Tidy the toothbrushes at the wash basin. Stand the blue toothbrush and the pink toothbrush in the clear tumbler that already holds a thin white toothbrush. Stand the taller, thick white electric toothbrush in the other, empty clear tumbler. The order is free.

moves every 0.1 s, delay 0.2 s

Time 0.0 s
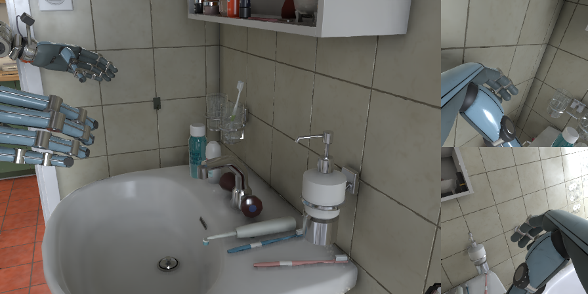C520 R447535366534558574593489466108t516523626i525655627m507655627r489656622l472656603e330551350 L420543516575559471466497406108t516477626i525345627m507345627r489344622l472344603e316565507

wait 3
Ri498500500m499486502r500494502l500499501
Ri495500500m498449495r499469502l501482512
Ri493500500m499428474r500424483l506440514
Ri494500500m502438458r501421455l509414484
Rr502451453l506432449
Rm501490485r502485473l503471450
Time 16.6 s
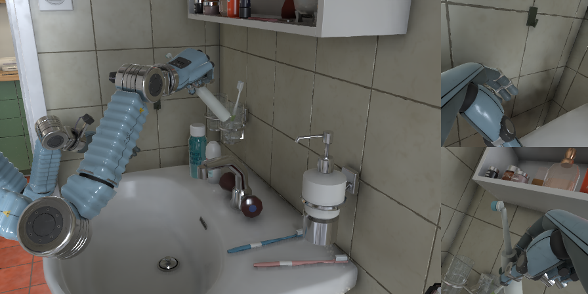C520 R487542488510574566557441558000t518570628i517605627m506563579r490565557l478562550e436586392 L433607526572569491493494400108t516477626i525345627m507345627r489344622l472344603e361637510

R487488527513509510500
R488488527514509510500
R491491529514510511500
R494494533513510511500
R498496538513509510500
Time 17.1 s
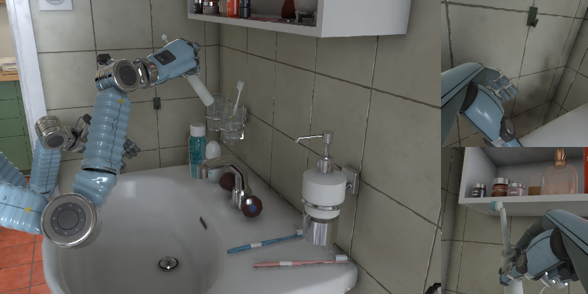C520 R480536504509557582576443531000t518571628i517605627m506563579r490565557l478562550e435592412 L433607526572569491493494400108t516477626i525345627m507345627r489344622l472344603e361637510

R502500541513509510500
R504502540512509509500
R504502535510508507500e486498538
R502501527508506505500e493493522
R502501516505504504500i503476493e498493510
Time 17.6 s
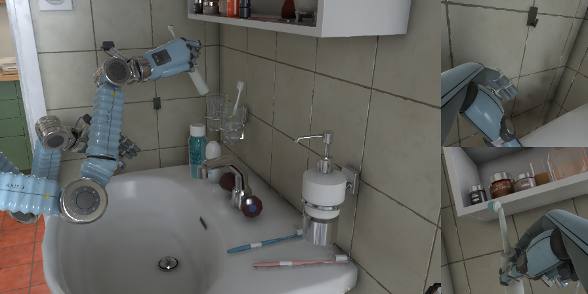C520 R481534525514539591589455505000t518571628i517605627m506563579r490565557l478562550e428594438 L433607526572569491493494400108t516477626i525345627m507345627r489344622l472344603e361637510

R501501506
hold
hold
hold
hold
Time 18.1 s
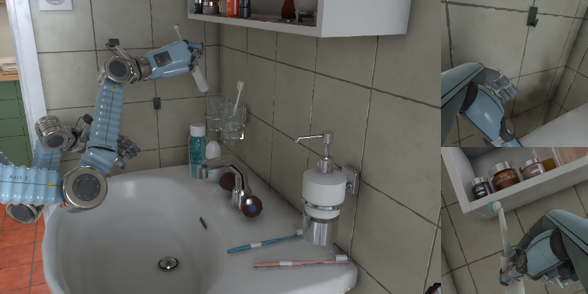C520 R481534531517534593591459498000t518571628i516605627m506563579r490565557l478562550e427593441 L433607526572569490493494400108t516477626i525345627m507345627r489344622l472344603e361637510

hold
hold
hold
R500499500
hold
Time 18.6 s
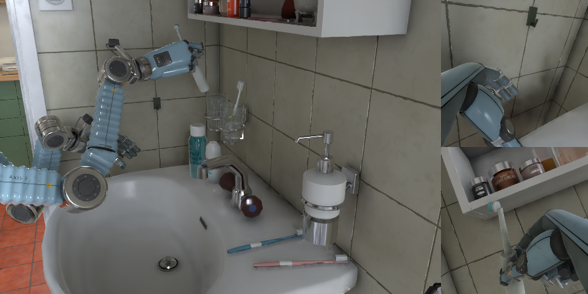C520 R481534531517534592591459498000t518571628i516605627m506563579r490565557l478562550e427593440 L433607526572569490492494400108t516477626i525345627m507345627r489344622l472344603e361637510

hold
hold
hold
hold
hold
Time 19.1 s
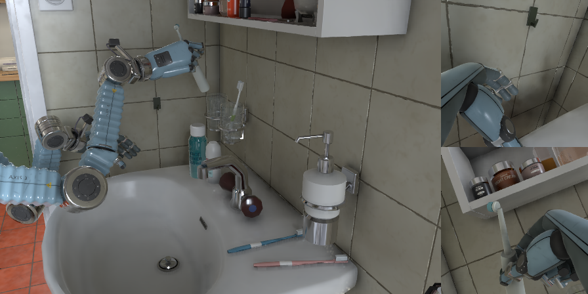C520 R482534531517534592591459498000t518571628i516605627m506563579r490565557l478562550e427592441 L433607526572569490493494400108t516477626i525345627m507345627r489344622l472344603e361637510

hold
hold
hold
hold
Rt498522492i504477494
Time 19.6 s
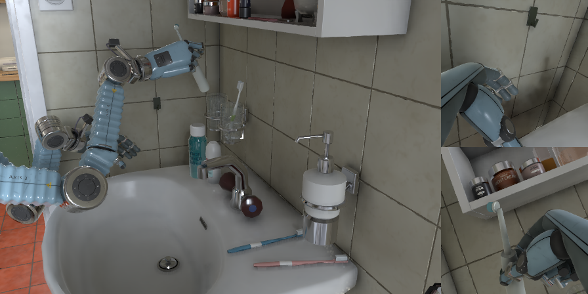C520 R482534531517534592591458498000t518571628i516605627m506563579r490565557l478562550e427592441 L433607526572569490493494400108t516477626i525345627m507345627r489344622l472344603e361637510

hold
hold
hold
hold
hold
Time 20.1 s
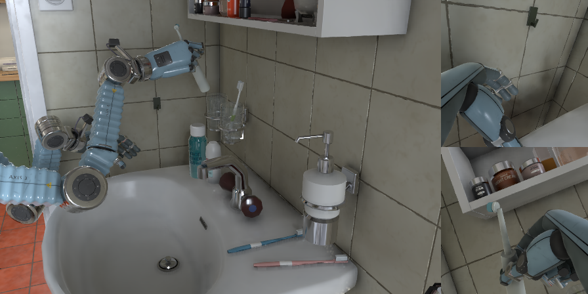C520 R482534531517534592591459498000t518571628i516605628m506563579r490565557l478562550e427592441 L433607526572569490493494400108t516477626i525345627m507345627r489344622l472344603e361637510

hold
hold
hold
hold
hold
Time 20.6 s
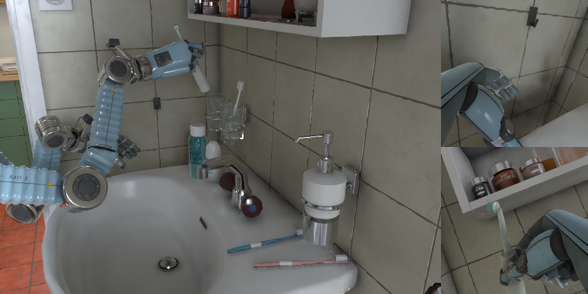C520 R482534531517534592591459498000t518571628i516605628m506563579r490565557l478562550e427592441 L433607526572569490493494400108t516477626i525345627m507345627r489344622l472344603e361637510

hold
hold
hold
R508499504497501499500
R516499509494501499500t498518493i504480495
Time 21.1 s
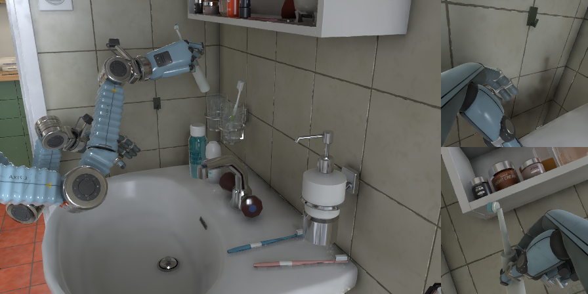C520 R482534531517534592591459498000t518571628i516605628m506563579r490565557l478562550e427592441 L433607526572569490493494400108t516477626i525345627m507345627r489344622l472344603e361637510

R520502511492501501500t498516494i503483496
R519505511492502504500t497513495i502485497
R516508509493502507500t498512495i502487497
R512511508494502509500t497511496
R511512507495502509500t497510496i502488497e503481503
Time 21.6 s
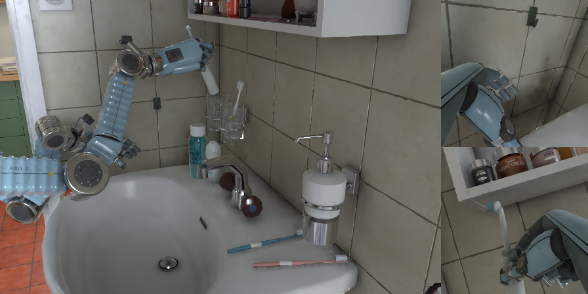C520 R490537536518546587592462501000t518571628i516606628m506562579r490565557l478562550e429583444 L433607526572569491493494400108t516477626i525345627m507345627r489344622l472344603e361637510

R511512507495501509500t497509497e504479500
R511512505495501509500i501489498e502481503
R509512505495501509500t497508497i502489498e499483506
R508513506495501508500
R508514506495501508500
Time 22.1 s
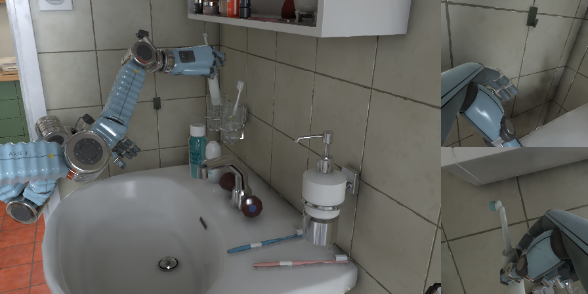C520 R496544540511556582598479502000t518571628i516606628m506561579r490565557l478562550e430573446 L433607526572569491493494400108t516477626i525345627m507345627r489344622l472344603e361637510

R507515505496501507500
R505514504497501506500
R503514502498500504500
R502513501498500502500
R501513501498500502500
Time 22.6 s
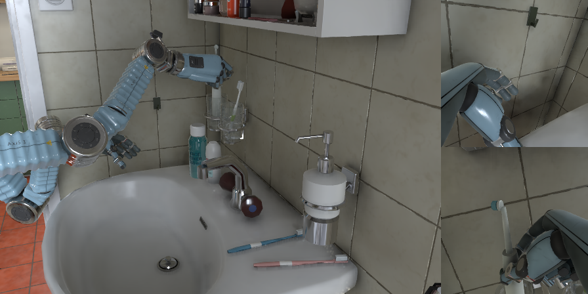C520 R500553542504563577600492502000t518571627i516607628m506561579r490565557l478562550e428568450 L433607526572569490493494400108t516477626i525345627m507345627r489344622l472344603e361637510

R500511502499500502500t497505499i501492498m501500497
R500506501t499502500i500497500m500500499
Rt500499500i500501500m501500500
Rt500497499i500504500m500500499
R500500499t500497501i501505500m500500499
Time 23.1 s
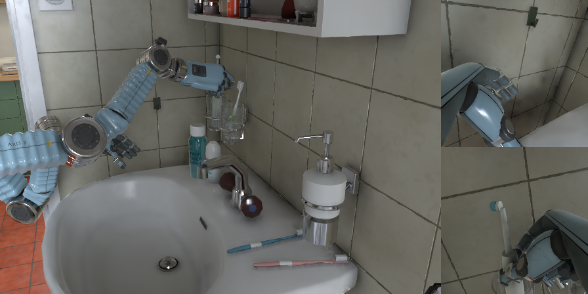C520 R500558543502565576600495502000t518570628i516607629m506561579r490565557l478562550e427569451 L433607526572569490493494400108t516477626i525345627m507345627r489344622l472344603e361637510

Rt498488499i500513499m501503500r500499506l501499505
Rt498489499i500509499m501504502r500499505l501499504
Rt498495499i500504499m501504502r500499509l501499507
Rt499498500m501505501r500500505
Rt499500499m501502500r500501505l501501504
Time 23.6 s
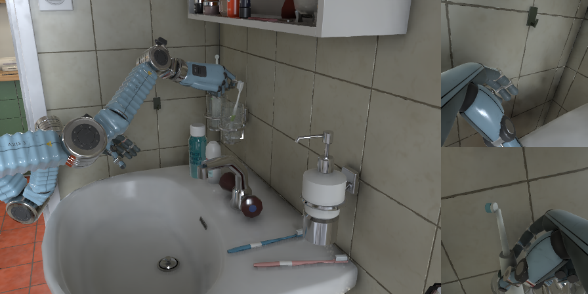C520 R501558543502565576600495502016t517559628i516619628m506564581r490563562l479561555e427569451 L433607526572569490493494400108t516477626i525345627m507345627r489344622l472344603e361637510

Rt500503498m500502500r500500503l501500502
Rr500500503l501500502
Rr500500502l501500502
Rt499502500r500500502l501500502
hold
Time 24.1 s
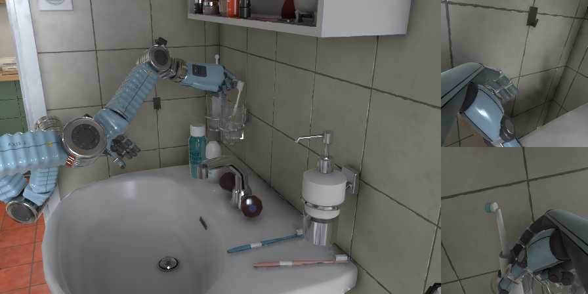C520 R501558543502565576600495502019t517559627i516618627m507570581r491563570l479561561e427569451 L433607526572569490493494400108t516477626i525345627m507345627r489344622l472344603e361637510

Rl501500501
hold
hold
hold
hold
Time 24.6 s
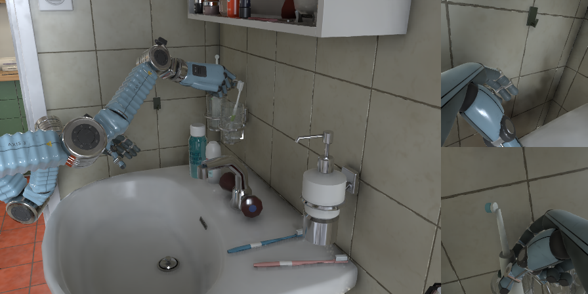C520 R501558543502565576600495502018t517560628i516618627m506570581r491563571l480561563e427569451 L433607526572569490493494400108t516477626i525345627m507345627r489344622l472344603e361637510

hold
hold
hold
hold
hold
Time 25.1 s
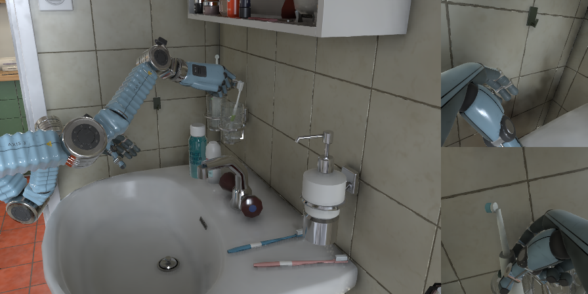C520 R501558543502565576600495502018t517560628i516618627m506570581r491563571l480561563e427569451 L433607526572569490493494400108t516477626i525345627m507345627r489344622l472344603e361637510

hold
hold
hold
hold
hold
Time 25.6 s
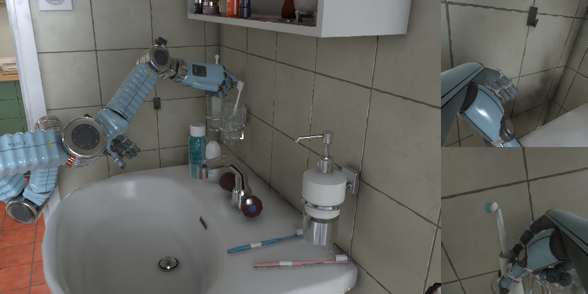C520 R501558543502565576600495502018t517560628i516618627m506570581r491563571l480561563e427569451 L433607526572569490493494400108t516477626i525345627m507345627r489344622l472344603e361637510

hold
hold
hold
hold
hold
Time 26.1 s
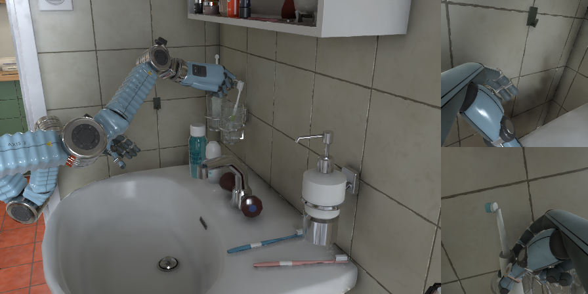C520 R501558543502565576600495502018t517560628i516618627m506570581r491563571l480561563e427569451 L433607526572569490493494400108t516477626i525345627m507345627r489344622l472344603e361637510

hold
hold
hold
hold
hold
